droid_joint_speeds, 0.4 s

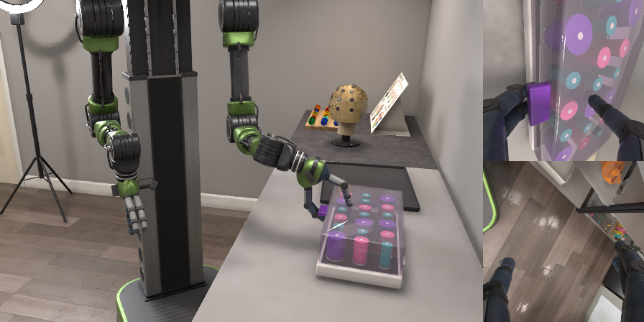R joints 0 -28 125 0 -108 0, 335 -219 32, 49 0 -87, 87 0 49, 126, tips 0 -75 146, 12 74 147, -12 74 147. L joints -13 4 96 -67 -65 -109, 602 267 111, 38 42 -83, 56 61 56, 65, tips 0 42 145, 12 -40 146, -12 -40 146. Torso joints 622. Base. Camera 1506 -439 636, -85 40 -33, 43 90 0

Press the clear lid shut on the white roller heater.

[0.00, 0.00, 0.00, 0.00, 0.00, 0.00, 0.00, 0.000, 0.000, 0.000, 0.000, 0.000, 0.000, 0.000, 0.000, 0.000, -0.02, -0.02, -0.03, -0.08, 0.02, 0.09, 0.48, 0.000, 0.000, 0.000, 0.000, 0.000, 0.000, 0.000, 0.000, 0.000, 0.000, 0.000, 0.000, 0.000]
